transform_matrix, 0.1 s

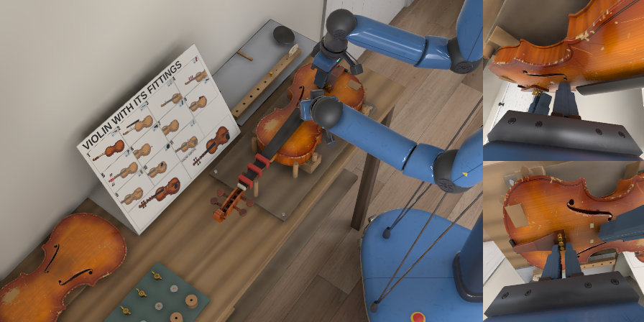R 424 -272 965, 14 -6 -99, 59 80 4, 13. L 455 -193 956, 11 -71 -70, 99 15 0, 0. Base. Camera 614 979 2378, 2 -57 -82, -100 0 -2
right matrix: -0.794 0.592 0.137 0.424 0.591 0.805 -0.056 -0.272 -0.143 0.036 -0.989 0.965; gripper: 0.013
left matrix: -0.102 0.989 0.110 0.455 0.688 0.150 -0.710 -0.193 -0.718 0.003 -0.696 0.956; gripper: 0.000
base: 0.000 0.000 0.000

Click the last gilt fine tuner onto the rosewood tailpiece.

right matrix: -0.794 0.593 0.134 0.427 0.591 0.805 -0.055 -0.274 -0.140 0.036 -0.989 0.970
left matrix: -0.107 0.989 0.102 0.454 0.700 0.148 -0.699 -0.192 -0.706 -0.003 -0.708 0.947
